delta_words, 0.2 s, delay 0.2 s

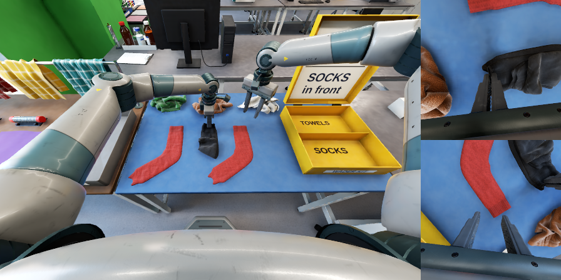R 197 478 505, 0 100 1, -76 -1 65, 48. L -6 604 538, 0 100 1, 0 1 -100, 4. Base. Head 0 54. Camera 651, 0 82 58, 100 0 0

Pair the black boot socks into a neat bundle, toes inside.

R right 0 tipaway 0 L left 2 up 19 near 30 tipaway 7 close 1 B500500500
